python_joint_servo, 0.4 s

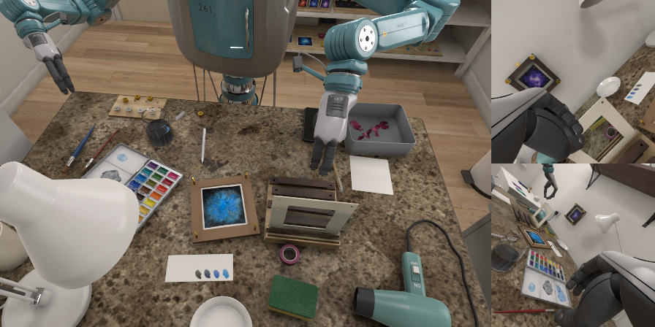R joints 15 48 13 111 88 -73 -37, 477 -319 173, 22 26 -94, 61 72 34, 34, tips 15 23 124, 21 71 126, 5 71 125. L joints 78 69 -64 111 50 -65 51, 574 357 219, 17 1 -99, -98 -11 -17, 2, tips 16 -40 122, 21 -56 124, 4 -60 124. Torso joints 258. Base. Camera 946 327 672, -58 -18 -80, -30 95 0
right.servo_j([0.269, 0.836, 0.219, 1.936, 1.536, -1.272, -0.653])
right.gripper.move(0.034)
right.move_thumb(0.015, 0.023, 0.124)
right.move_index(0.021, 0.071, 0.126)
right.move_middle(0.005, 0.071, 0.125)
left.servo_j([1.359, 1.207, -1.117, 1.934, 0.880, -1.143, 0.896])
left.gripper.move(0.002)
left.move_thumb(0.016, -0.040, 0.122)
left.move_index(0.021, -0.056, 0.124)
left.move_middle(0.004, -0.060, 0.124)
torso.move(0.258)
base.move(0.000, 0.000, 0.000)

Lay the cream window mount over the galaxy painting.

right.servo_j([0.269, 0.836, 0.220, 1.936, 1.537, -1.273, -0.654])
right.move_thumb(0.015, 0.022, 0.125)
left.servo_j([1.429, 1.036, -1.171, 1.657, 0.847, -1.142, 0.856])
left.gripper.move(0.010)
left.move_thumb(0.015, -0.034, 0.124)
left.move_index(0.021, -0.059, 0.125)
left.move_middle(0.004, -0.060, 0.125)
